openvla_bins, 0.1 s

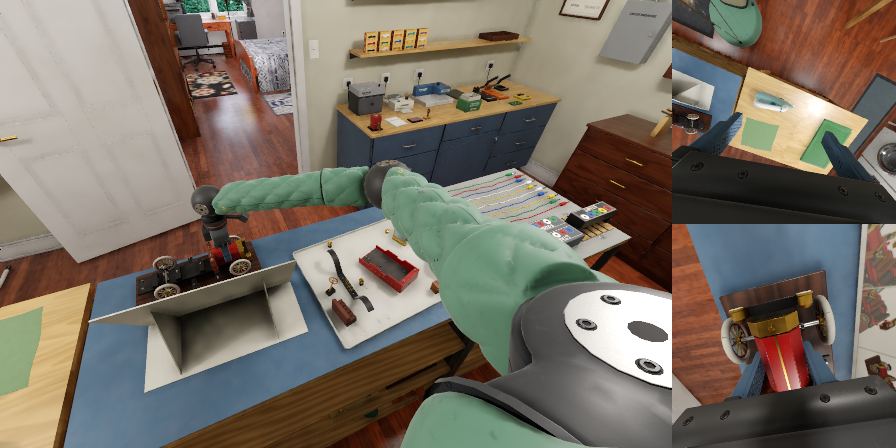R -359 91 962, -1 75 66, 45 59 -67, 50. L -764 166 7, 0 75 66, -83 37 -42, 110. Base. Head -34 41. Camera 789, 1 -75 -66

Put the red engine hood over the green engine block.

128 128 128 128 128 128 91 128 128 128 128 128 128 255 128 128 128 128 128
